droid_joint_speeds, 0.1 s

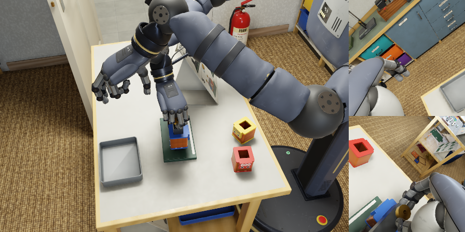R joints 73 8 -84 55 108 -65 -67, 566 63 156, 0 0 -100, -26 97 0, 20, tips 15 29 124, 24 64 125, 6 64 125, -10 41 64, -22 39 58. L joints 86 27 -63 74 54 -84 39, 699 163 392, 0 0 -100, -100 0 0, 80, tips 15 1 124, 24 -94 126, 6 -94 125, -10 -40 66, -21 -39 59. Torso joints 805. Base. Camera 664 689 888, -9 -66 -75, -99 17 -3

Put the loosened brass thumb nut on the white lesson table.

[0.02, -0.60, 0.20, -1.15, 0.25, -1.06, -1.64, 0.96, 0.002, 0.023, -0.004, -0.003, -0.028, -0.003, -0.009, -0.024, -0.002, 0.000, 0.005, -0.017, 0.000, 0.000, 0.000, 0.00, 0.01, 0.00, -0.01, 0.00, 0.01, -0.01, 0.17, 0.000, 0.000, 0.000, 0.000, 0.000, 0.000, 0.000, 0.000, 0.000, 0.000, 0.000, 0.000, 0.000, 0.000, 0.000, 0.000, 0.000, 0.000, 0.00]
